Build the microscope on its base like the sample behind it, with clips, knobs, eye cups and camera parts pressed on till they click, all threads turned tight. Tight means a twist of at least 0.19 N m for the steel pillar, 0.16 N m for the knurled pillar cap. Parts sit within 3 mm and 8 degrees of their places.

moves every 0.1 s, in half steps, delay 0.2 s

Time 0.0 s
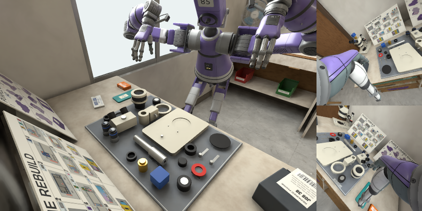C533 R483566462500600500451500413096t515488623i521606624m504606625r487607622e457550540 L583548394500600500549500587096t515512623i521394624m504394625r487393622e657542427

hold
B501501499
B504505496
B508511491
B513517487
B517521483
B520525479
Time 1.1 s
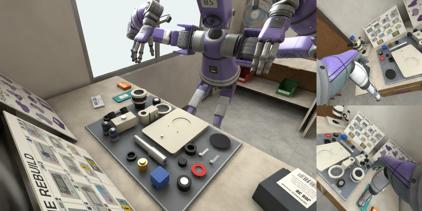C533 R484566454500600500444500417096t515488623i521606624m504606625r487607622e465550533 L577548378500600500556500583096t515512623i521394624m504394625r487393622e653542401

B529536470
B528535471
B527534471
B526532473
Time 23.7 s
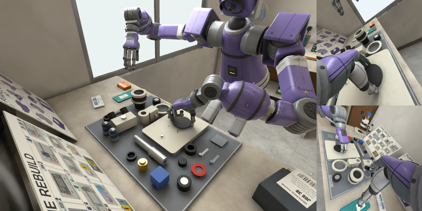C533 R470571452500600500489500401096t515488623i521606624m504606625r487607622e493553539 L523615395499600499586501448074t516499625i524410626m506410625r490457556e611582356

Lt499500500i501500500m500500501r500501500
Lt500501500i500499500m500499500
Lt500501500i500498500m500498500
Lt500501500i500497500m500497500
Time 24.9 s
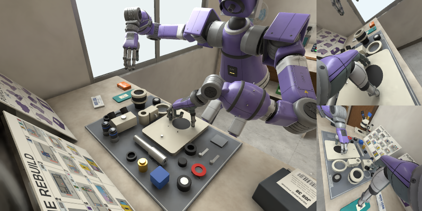C533 R470571452500600500489500401096t515488623i521606624m504606625r487607622e493553539 L523615395499600499586501448086t515504624i524403625m506403626r490460564e611582356

hold
L500496500
L500488500
L500482500
L500480500
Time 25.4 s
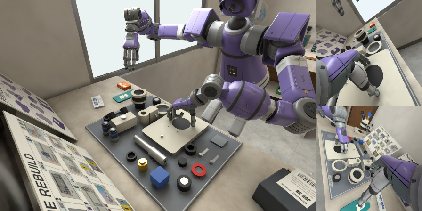C533 R470571452500600500489500401096t515488623i521606624m504606625r487607622e493553539 L523614395499600499586500448086t515504624i524403625m506403626r490460566e611582356

L500486500
hold
hold
hold
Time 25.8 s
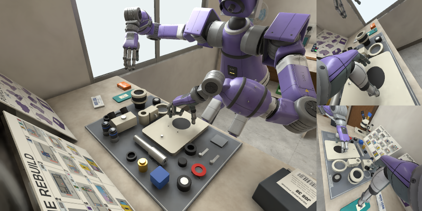C533 R470571452500600500489500401096t515488623i521606624m504606625r487607622e493553539 L523611395499600499586501448086t515504624i524403625m506403626r490460566e610580355

Li499500500m500501500
Lt500502500i497497500m499514498
Lt500505499i495494499m499540482
Lt500507499i493493499m499547464
Lt500506499i494495499m501535454
Lt500504499i498497499m500514469
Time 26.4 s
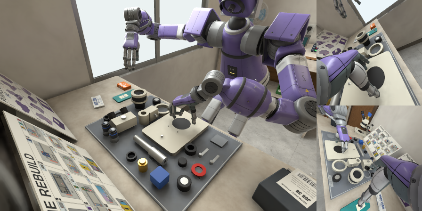C533 R470571452500600500489500401096t515488623i521606624m504606625r487607622e493553539 L523611395499600499586501448074t515508624i519397625m505442607r490460566e610580355

Li498500500m501504486
Li499500500m501501496
hold
Lm500500499
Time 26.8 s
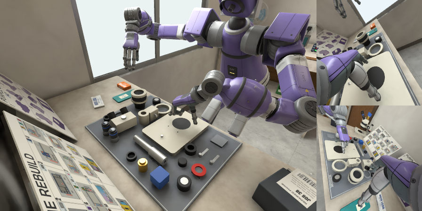C533 R470571452500600500489500401096t515488623i521606624m504606625r487607622e493553539 L523611395499600499586501448071t515512623i515395624m506457575r490460566e610580355

hold
L502500494t500491501i500504501
L508498480500498500500t500485502i500509502
L517494457500494500500t500484501i500512501e530482488
L528492429500488500500t500487500i500513500
L534490408500486500500t500489500i500511500
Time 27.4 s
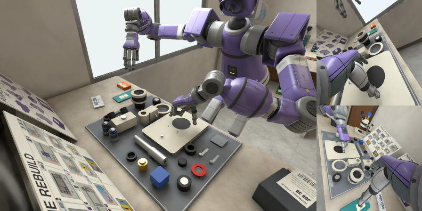C533 R470571452500600500489500401096t515488623i521606624m504606625r487607622e493553540 L524611392499600499586500449057t515501624i515402626m506457575r490460566e614579354

L539490401501486498500t500487500i500511500
L541488396501484498500t500486500i500512500
L540490398501484498500t500489500i500511500
L540490400500484500500t500491500i500512500
